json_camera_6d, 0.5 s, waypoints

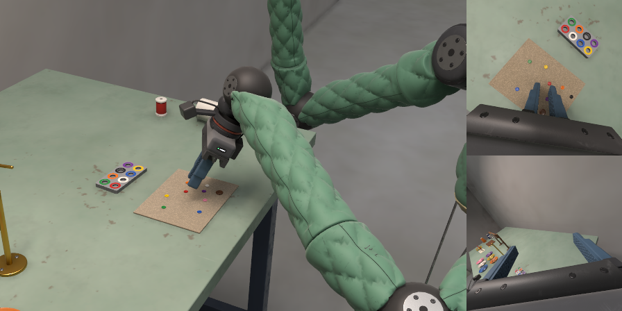R -83 -460 1427, -93 29 -22, -31 -34 89, 110. L -74 44 1200, -48 77 42, -4 -50 86, 18. Camera 683, 5 -87 -50
{"right": {"position": [-0.083, -0.460, 1.427], "rotation": [-0.180, -0.895, -0.408, -0.313, -0.341, 0.887], "gripper": 0.110}, "left": {"position": [-0.074, 0.044, 1.200], "rotation": [-0.876, -0.397, -0.272, -0.041, -0.501, 0.865], "gripper": 0.018}}

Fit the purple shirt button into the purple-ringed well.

{"right": {"position": [-0.083, -0.460, 1.427], "rotation": [-0.179, -0.895, -0.408, -0.313, -0.342, 0.886], "gripper": 0.110}, "left": {"position": [-0.060, 0.049, 1.217], "rotation": [-0.861, -0.318, -0.396, -0.208, -0.492, 0.845], "gripper": 0.018}}
